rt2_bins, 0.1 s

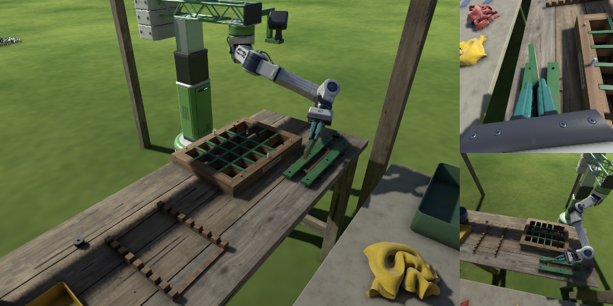R 965 -340 143, 16 -76 -63, -98 -21 0, 11. Base. Camera 1410 -1368 748, -56 64 -53, 76 64 -2

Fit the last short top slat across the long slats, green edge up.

0 117 129 128 129 128 144 254 128 128 128
